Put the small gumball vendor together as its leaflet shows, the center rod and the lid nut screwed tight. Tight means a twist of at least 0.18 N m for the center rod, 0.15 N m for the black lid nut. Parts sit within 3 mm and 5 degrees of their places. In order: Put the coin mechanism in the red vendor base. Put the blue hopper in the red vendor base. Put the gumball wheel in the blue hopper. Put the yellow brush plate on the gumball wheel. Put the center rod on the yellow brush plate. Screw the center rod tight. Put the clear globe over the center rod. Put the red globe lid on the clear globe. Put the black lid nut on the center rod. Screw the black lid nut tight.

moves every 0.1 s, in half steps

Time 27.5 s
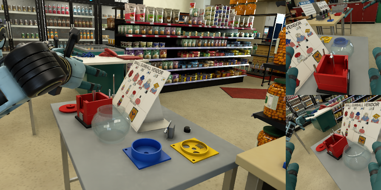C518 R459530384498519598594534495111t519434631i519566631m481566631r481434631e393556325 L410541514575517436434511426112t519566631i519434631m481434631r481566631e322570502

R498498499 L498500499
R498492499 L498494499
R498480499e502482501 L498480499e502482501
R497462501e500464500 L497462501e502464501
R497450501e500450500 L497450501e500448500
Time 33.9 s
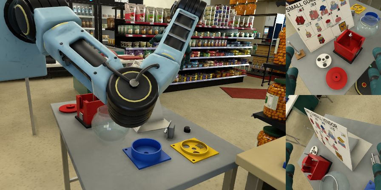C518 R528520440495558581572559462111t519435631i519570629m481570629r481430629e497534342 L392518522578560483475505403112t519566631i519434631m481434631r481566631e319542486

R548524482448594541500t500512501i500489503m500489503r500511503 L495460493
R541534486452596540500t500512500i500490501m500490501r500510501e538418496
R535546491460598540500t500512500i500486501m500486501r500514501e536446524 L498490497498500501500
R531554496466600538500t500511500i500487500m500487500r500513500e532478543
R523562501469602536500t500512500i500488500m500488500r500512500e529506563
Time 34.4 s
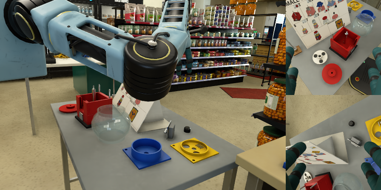C518 R536529437520583553510552415082t519454631i519552631m481552631r481448631e504519343 L392514521575564481475500403112t519566631i519434631m481434631r481566631e317535492

R516570506475602534500t500512500i500488500m500488500r500512500e523524576 L499500498
R506576513478602532500t500510500i500488500m500488500r500512500
R501582516482602530500t500505500i500488500m500488500r500512500
R495588521483602529500t500503500i500495500m500495500r500505500
R489594522487602526500t500515497i500480497m500480497r500520497e503528575
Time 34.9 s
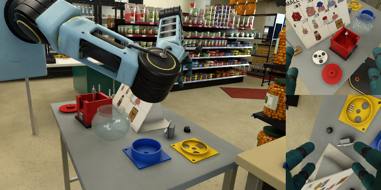C518 R538546439527594522440534427055t519466631i519537631m481537631r481463631e508526358 L392514521575563481475500403112t519566631i519434631m481434631r481566631e317535492

R484600526489602527500t500504500i500494500m500494500r500506500e505516567
R482602527490602524500t500512497i500478495m500478495r500522495e503510561
R480606528493602525500t500493501i500505501m500505501r500495501e497516563
R480608528494602523500
R479610529499600523500
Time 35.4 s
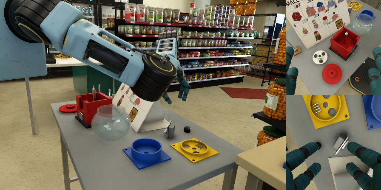C518 R535568445516599499402516486046t519468631i519530631m481530631r481470631e508529372 L392514521575563481475500403112t519566631i519434631m481434631r481566631e317535492

R479606526503594522500
R483596521506580520500r500497500
R489580515510564515500
R494550509508540509500i500501500m500501500
R497526502
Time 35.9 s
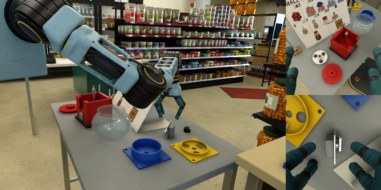C518 R532585449503600498406504533050t519466631i519533631m481533631r481466631e503537379 L392514521575563481475500403112t519566631i519434631m481434631r481566631e317535492

hold
hold
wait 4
R498498497 L499498496
hold
hold
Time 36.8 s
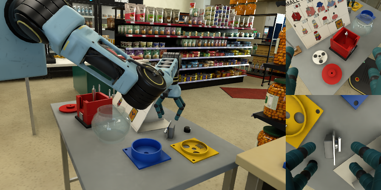C518 R532585449503600499406503534051t519466631i519534631m481534631r481466631e502538378 L392514521575563481475500403112t519566631i519434631m481434631r481566631e317535492

R501498497
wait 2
R500508500496500491500
R501520502494498485500
R502536503495498482500
R503546505495498486500
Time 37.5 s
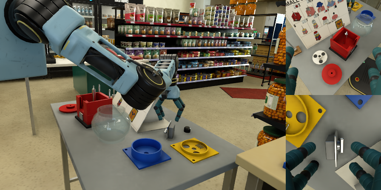C518 R532588449509599497406510534051t519466631i519534631m481534631r481466631e502538379 L392514521575563481475500403112t519566631i519434631m481434631r481566631e317535492

R502550506
R502548506499498496500
R502546506
R501546504
R502544503
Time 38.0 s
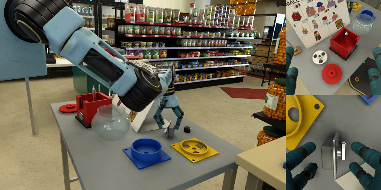C518 R533598451513599495406514533051t519466631i519534631m481534631r481466631e500540381 L392514521575563481475500403112t519566631i519434631m481434631r481566631e317535492

R502540503
R501528502
hold
hold
hold
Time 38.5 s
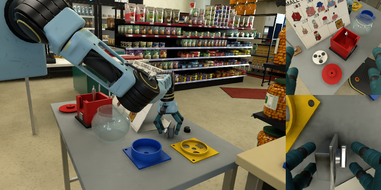C518 R533603452513599496406514533051t519466631i519534631m481534631r481466631e499542383 L392514521575563481475500403112t519566631i519434631m481434631r481566631e317535492

hold
Rt500505500i500495500m500495500r500505500
hold
Rt500505500i500495500m500495500r500505500
Rt500505500i500495500m500495500r500505500
Rt500505500i500495500m500495500r500505500
Rt500505500i500495500m500495500r500505500
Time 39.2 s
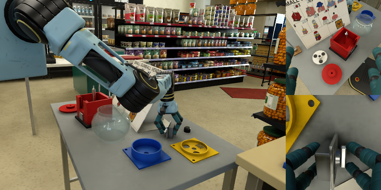C518 R533603452513599496406514533037t519474631i519527631m481527631r481473631e499542383 L392514521575563481475500403112t519566631i519434631m481434631r481566631e317535492

Rt500499500i500499500m500500499r500505500
Rt500504499i500494499m500494499r500506499
Rt500511497i500483495m500483495r500515496
Rt500518494i500474490m500474491r500524491
Rt500518494i500473490m500472490r500526490
Rm500473490
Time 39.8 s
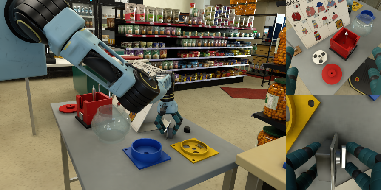C518 R533604452513599496406514533034t519475630i519526631m481526631r481476631e499542383 L392514521575563481475500403112t519566631i519434631m481434631r481566631e317535492

Ri500473490
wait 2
R499478496500494500500
R496454491500484500500
R486424476500466500500
R469406463500448500500
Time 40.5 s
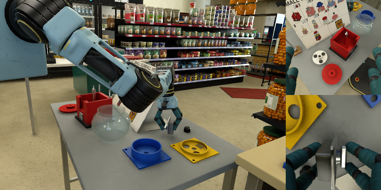C518 R532596450514599497404514522034t519475630i519526631m481526631r481476631e500540380 L392514521575563481475500403112t519566631i519434631m481434631r481566631e317535492

R449398457500438500500
R430398461500434500500
R413404472498436501500
R401410483498438501500
R391418497498444501500
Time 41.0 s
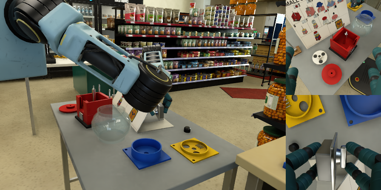C518 R517576444515599504403515479034t519475630i519526631m481526631r481476631e504535367 L392514521575563481475500403112t519566631i519434631m481434631r481566631e317535492

R386424508498450501500e515480514
R382432518498456501500e521468534
R382438526498462501500e527456550
R379446532499466503500e525450565
R378450538499472503500e523446579
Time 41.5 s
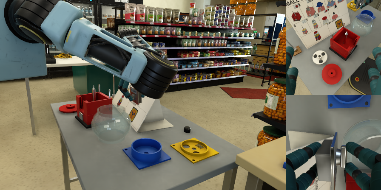C518 R493564449513599507414515452034t519475630i519526631m481526631r481476631e508528373 L392514521575563481475500403112t519566631i519434631m481434631r481566631e317535492

R377456543499480503500e516444594
R376460546499486503500e508438606
R377466551e497434616
R378472552498494501500e487434618
R379478557e473436620
